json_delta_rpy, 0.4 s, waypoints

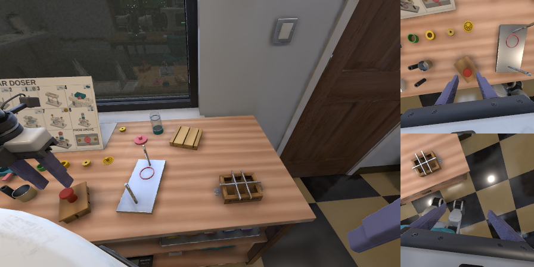R 305 -215 233, 0 0 -100, 0 -100 0, 128. L 195 483 128, 0 -1 -100, 49 -87 1, 54. Base. Head 24 41. Camera 147 35 499, 69 31 -66, 41 -91 0

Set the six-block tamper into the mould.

{"right": {"position": {"x": -0.2, "y": 0.0, "z": -0.4}}, "left": {"position": {"x": -0.2, "y": -1.3, "z": -57.3}, "rotation": {"roll": 0.2, "pitch": -0.1, "yaw": 0.0}}, "base": {"forward": -0.3, "left": 0.0, "turn_left": 0.0}}
